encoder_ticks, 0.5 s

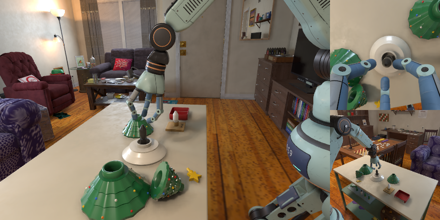R joints -5 25 100 0 29 148, 555 50 939, 29 3 -96, -77 -59 -25, 36, tips 0 -27 146, 22 13 145, -22 13 145. Torso joints 257. Base. Camera 385 638 1176, 15 -93 -34, -99 -15 -3
1993,2330,3188,2045,2381,3736,36,0,-27,146,22,13,145,-22,13,145,257,0,0,2048

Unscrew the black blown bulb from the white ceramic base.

1990,2450,2978,2035,2656,3752,40,0,-28,146,24,14,146,-24,14,147,257,0,0,2048
